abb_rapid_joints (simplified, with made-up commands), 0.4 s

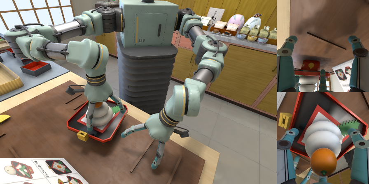R joints 84 55 -83 116 -130 114 56, 441 -275 106, 0 0 -100, -84 54 0, 142, tips 0 -79 147, 68 40 147, -69 39 147. L joints 84 -5 -93 46 -99 86 35, 570 -131 57, -12 -35 -93, 97 17 -19, 142, tips 0 82 147, 71 -41 147, -71 -41 146. Torso joints 329. Base. Camera 825 -236 515, -75 20 -63, 22 97 5
T_ROB_R: MoveAbsJ [83.8,55.2,-83.2,116.0,-130.4,113.7,55.6], v10, fine, tool0;
T_ROB_R: g_MoveTo 141.7;
T_ROB_R: Set_thumb [0.0,-78.8,146.6];
T_ROB_R: Set_index [68.3,39.9,146.5];
T_ROB_R: Set_middle [-68.5,38.9,147.0];
T_ROB_L: MoveAbsJ [83.6,-5.2,-93.0,46.4,-99.0,85.6,34.6], v10, fine, tool0;
T_ROB_L: g_MoveTo 142.1;
T_ROB_L: Set_thumb [0.0,81.9,146.6];
T_ROB_L: Set_index [71.1,-41.0,146.5];
T_ROB_L: Set_middle [-71.2,-41.3,146.3];
Set_torso [329.3];
Set_base [0.0,0.0,0.0];

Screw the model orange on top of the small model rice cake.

T_ROB_R: MoveAbsJ [86.8,55.2,-82.8,115.9,-129.0,116.4,54.2], v50, fine, tool0;
T_ROB_R: g_MoveTo 142.1;
T_ROB_R: Set_thumb [0.0,-79.2,146.8];
T_ROB_R: Set_index [68.3,39.8,146.6];
T_ROB_R: Set_middle [-69.0,38.7,147.1];
T_ROB_L: Set_thumb [0.0,82.0,146.6];
T_ROB_L: Set_middle [-71.5,-40.7,146.2];
Set_base [-0.1,0.0,0.0];
